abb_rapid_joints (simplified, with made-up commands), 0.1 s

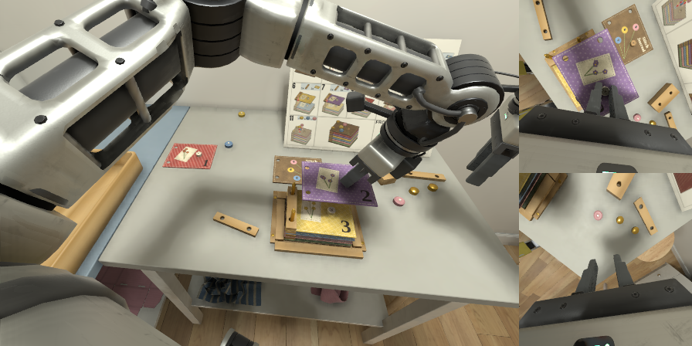R joints 92 34 -86 74 -90 95 -41, 540 -200 146, 0 0 -100, 99 -15 0, 30. L joints 105 0 -109 80 -83 91 146, 454 1 124, 13 32 -94, 93 -37 0, 14. Torso joints 344. Base. Head 25 46. Camera 113 34 439, 63 30 -72, 43 -90 0
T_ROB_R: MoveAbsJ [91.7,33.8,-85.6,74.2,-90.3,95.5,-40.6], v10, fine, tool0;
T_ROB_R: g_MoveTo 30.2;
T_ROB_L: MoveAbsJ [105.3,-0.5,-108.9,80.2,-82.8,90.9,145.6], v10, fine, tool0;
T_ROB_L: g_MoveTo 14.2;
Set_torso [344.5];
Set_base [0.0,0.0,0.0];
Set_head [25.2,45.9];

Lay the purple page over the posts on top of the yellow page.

T_ROB_R: MoveAbsJ [91.7,33.8,-85.6,74.3,-90.3,95.5,-40.6], v10, fine, tool0;
T_ROB_L: MoveAbsJ [106.1,1.9,-108.7,87.3,-82.5,90.6,150.2], v300, fine, tool0;
T_ROB_L: g_MoveTo 0.2;
